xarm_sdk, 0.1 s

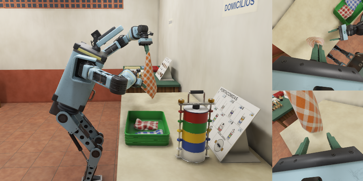R 461 -68 179, 55 64 -53, 76 -65 -1, 60. L 527 66 431, 16 -34 -93, -91 -41 0, 2. Base. Camera 264 -1730 580, 9 96 -25, 100 -9 0
right.set_servo_cartesian([460.6, -68.0, 179.0, -178.9, -57.9, 48.2])
right.set_gripper_position(467)
left.set_servo_cartesian([527.1, 65.8, 431.1, -179.8, -22.2, -65.7])
left.set_gripper_position(14)
base.move(0.0, 0.0, 0.0)

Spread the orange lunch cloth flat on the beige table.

right.set_servo_cartesian([463.8, -71.0, 179.5, -179.0, -57.9, 50.6])
left.set_servo_cartesian([525.3, 64.3, 431.1, -179.8, -22.2, -69.5])
left.set_gripper_position(1)
base.move(0.0, 0.1, 0.0)
